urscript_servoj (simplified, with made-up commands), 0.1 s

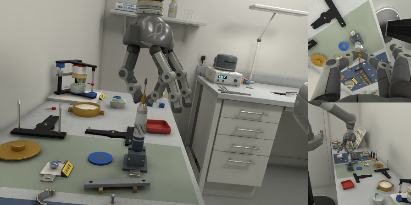R joints 65 46 76 122 -70 73 -152, 479 -34 1042, -8 2 -100, -98 17 8, 6, tips 0 -18 175, 30 94 176, 0 12 178, -30 94 177. Torso joints 852. Camera 293 502 1181, 28 -92 -26, -94 -32 13
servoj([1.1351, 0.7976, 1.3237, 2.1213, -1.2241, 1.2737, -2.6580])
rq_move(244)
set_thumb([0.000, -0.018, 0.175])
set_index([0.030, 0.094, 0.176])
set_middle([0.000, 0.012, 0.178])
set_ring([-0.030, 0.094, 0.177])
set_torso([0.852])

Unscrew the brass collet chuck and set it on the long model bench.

servoj([1.1338, 0.7921, 1.3259, 2.1253, -1.2303, 1.2720, -2.6727])
rq_move(255)
set_thumb([0.000, 0.002, 0.166])
set_middle([0.000, -0.018, 0.161])
